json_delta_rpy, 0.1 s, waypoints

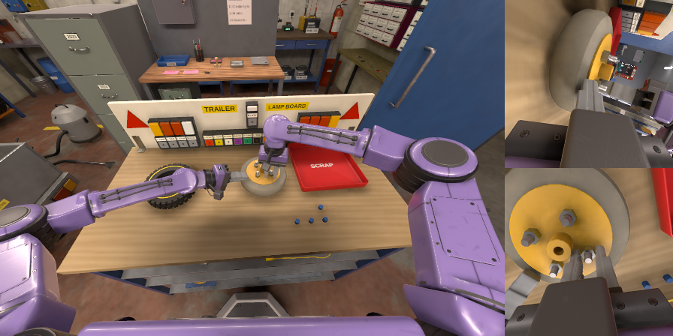R 542 -78 73, 1 0 -100, -19 -98 0, 22. L 538 27 67, 38 -85 -36, 14 -33 93, 0. Base. Head -1 48. Camera 127 -1 569, 67 -1 -74, -1 -100 0

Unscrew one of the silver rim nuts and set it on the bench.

{"right": {"position": {"x": 2.1, "y": 2.5, "z": -0.7}, "rotation": {"roll": -0.1, "pitch": 0.2, "yaw": -28.4}}, "left": {"position": {"x": -0.5, "y": 0.1, "z": -6.2}, "rotation": {"roll": 1.2, "pitch": 1.1, "yaw": -0.8}}, "base": {"forward": -0.1, "left": 0.0, "turn_left": 0.0}, "head": {"pan": -0.1, "tilt": -0.3}}
